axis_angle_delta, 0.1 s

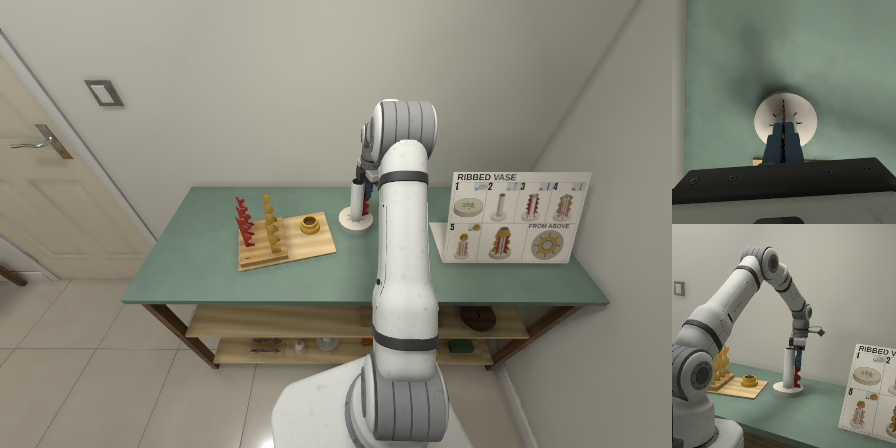R 662 -212 930, 1 0 -100, -100 -5 -1, 2. Camera 0 125 1525, 66 -22 -71, -31 -95 0

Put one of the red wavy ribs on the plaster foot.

position: 0.0 0.0 0.0; gripper: 1.3
